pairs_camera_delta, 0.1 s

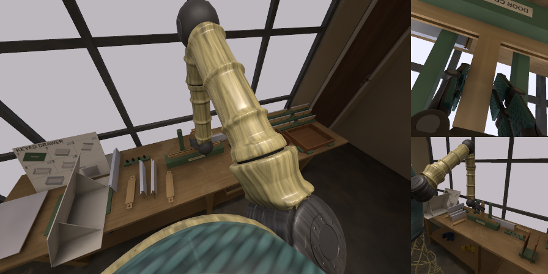R -69 25 928, -28 -10 95, -94 24 -25, 44. Base. Head -39 43. Camera 1671, 0 -73 -68

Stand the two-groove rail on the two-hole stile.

position x=+0 y=+0 z=+1 grip=+15 | base forward=+0 left=+0 turn_left=+0.0
